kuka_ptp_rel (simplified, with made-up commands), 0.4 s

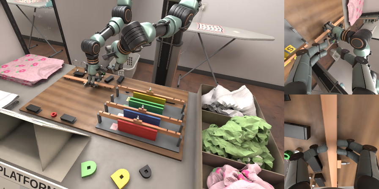R joints 30 -7 47 -6 -77 -9, 561 -165 844, 0 0 -100, 97 24 0, 19, tips 0 -17 128, 12 18 129, -12 18 130. L joints 46 -9 47 39 -99 86, 594 -10 1060, -18 -68 -71, -18 -68 71, 24, tips 0 21 145, 12 -20 147, -12 -20 147. Torso joints 887. Base. Camera 1055 423 1397, -67 -37 -64, -53 85 6

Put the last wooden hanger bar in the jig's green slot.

R: PTP_REL {A1 -6.07, A2 -0.34, A3 18.87, A4 7.87, A5 -9.63, A6 -12.82}
R: GRIP(3.7)
L: PTP_REL {A1 0.13, A2 0.00, A3 -0.27, A4 -0.01, A5 0.11, A6 -0.06}
